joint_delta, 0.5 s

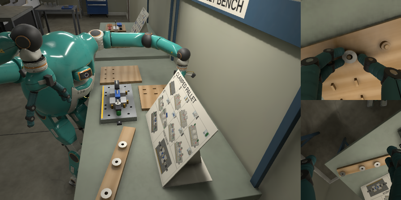R joints 120 110 -68 111 117 -111 -56, 362 -409 260, 0 0 -100, 0 100 0, 126, tips 0 -75 146, 12 74 147, -12 74 147. L joints 101 55 -71 64 -89 91 -47, 630 257 38, -1 1 -100, 20 -98 -1, 24, tips 0 21 146, 12 -20 147, -12 -19 147. Torso joints 416. Base. Camera 864 -758 663, -32 76 -56, 92 40 3

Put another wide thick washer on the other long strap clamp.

Ri500500500m500500500 L498499500500500498500480t500492497i500509497m500508497 B500500500
